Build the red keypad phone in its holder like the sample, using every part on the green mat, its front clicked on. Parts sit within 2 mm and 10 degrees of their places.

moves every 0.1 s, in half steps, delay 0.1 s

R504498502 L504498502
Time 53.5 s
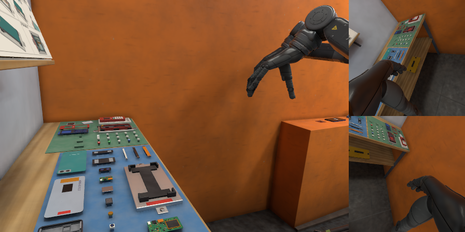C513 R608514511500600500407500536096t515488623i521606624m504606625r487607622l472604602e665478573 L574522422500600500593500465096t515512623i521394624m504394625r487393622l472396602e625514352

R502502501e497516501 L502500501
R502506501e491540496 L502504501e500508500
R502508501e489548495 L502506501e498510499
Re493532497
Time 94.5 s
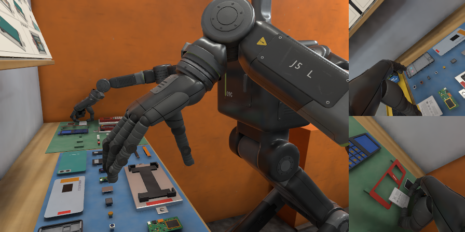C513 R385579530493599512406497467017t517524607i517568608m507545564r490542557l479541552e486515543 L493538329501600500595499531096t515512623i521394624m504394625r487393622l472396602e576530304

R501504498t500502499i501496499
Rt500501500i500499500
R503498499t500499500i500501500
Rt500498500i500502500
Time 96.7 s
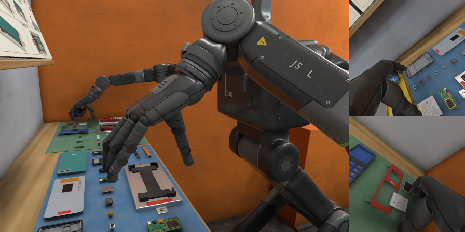C513 R387575527500600500402500481031t516515608i516578608m506544574r490540566l478539560e486513544 L493538329501600500595499531096t515512623i521394624m504394625r487393622l472396602e576530304

R507484490488528493500
R505490493495538496500
R503496497501554498500
R503498499502570496500
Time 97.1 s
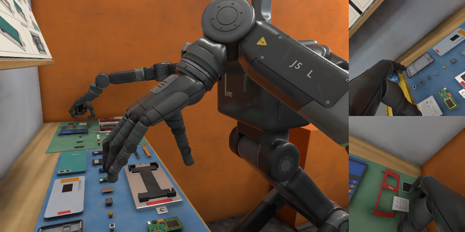C513 R388573525503600495400503503031t516515608i516578608m506544574r490540566l478539560e487512544 L493538329501600500595499531096t515512623i521394624m504394625r487393622l472396602e576530304

R501496498502580496500
R501498498502586496500e466490462
R501498498504590495500
R500496500504590495500
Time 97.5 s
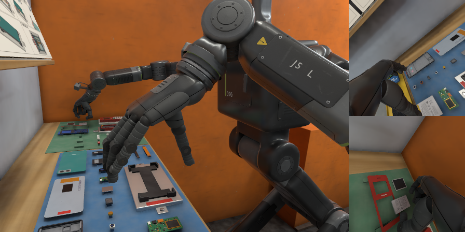C513 R388573525502600495423505563031t516515608i516578608m506544574r490540566l478539560e481510537 L493538329500600500595500531096t515512623i521394624m504394625r487393622l472396602e576529304

R501498498502586494500
R503498499502572496500
R503498497502550496500
R504498500501526498500
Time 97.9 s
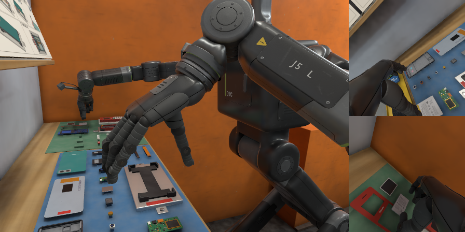C513 R387573525502600495460505592031t516515608i516578608m506544574r490540566l478539560e474511526 L493538329501600500595499531096t515512623i521394624m504394625r487393622l472396602e576530304

hold
hold
hold
R500518500
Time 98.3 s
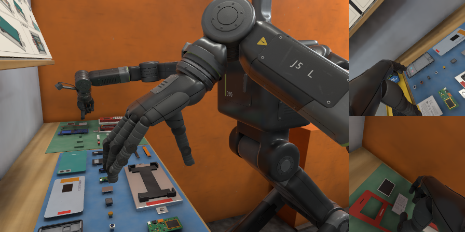C513 R388573525502600495467506594031t516515608i516578608m506544574r490540566l478539560e472511522 L493538329500600500595500531096t515512623i521394624m504394625r487393622l472396602e576529304

R500536500499500502500
R500536500
R502520501
R503508499
